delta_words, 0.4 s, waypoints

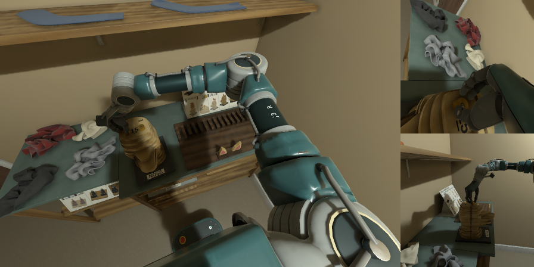R -307 421 331, 0 100 0, -97 0 26, 20, tips 21 31 124, 25 65 125, 5 67 125, -10 43 56, -22 42 51. Base. Head -20 53. Camera 706, 0 80 60, 100 0 0

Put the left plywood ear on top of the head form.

R right 68 up 28 away 7 cw 8 open 11t494493501i500504501m501503500r500498505l500498505 B500499499 E500500
